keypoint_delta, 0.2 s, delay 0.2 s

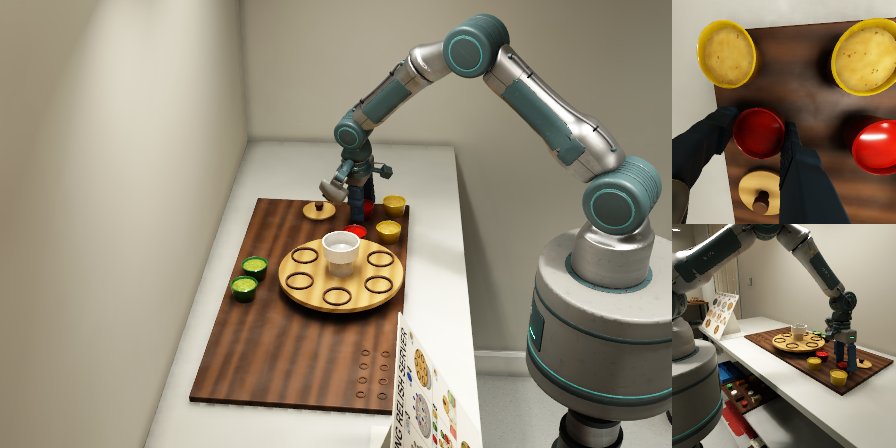R 50 1130 1850, 5 99 11, -39 12 -91, 55. Base. Camera 2026, 0 53 85, 100 0 0

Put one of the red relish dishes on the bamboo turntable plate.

R500499500495500491503498508 B500500500
